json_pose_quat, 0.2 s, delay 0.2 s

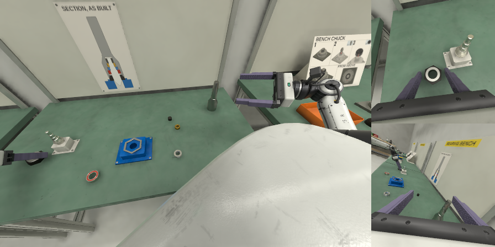R 325 -522 1027, 87 46 -17, 49 -83 27, 128. L 744 269 825, 46 -31 -83, -55 -83 0, 76. Base. Camera 130 -52 1299, 52 -45 -73, -65 -76 0
{"right": {"position": [0.325, -0.522, 1.027], "rotation": [0.067, -0.710, -0.288, -0.639], "gripper": 0.128}, "left": {"position": [0.744, 0.269, 0.825], "rotation": [0.085, 0.917, -0.277, 0.275], "gripper": 0.076}, "base": [0.000, 0.000, 0.000]}

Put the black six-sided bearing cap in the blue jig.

{"left": {"position": [0.744, 0.268, 0.826], "rotation": [0.102, 0.895, -0.340, 0.271]}}
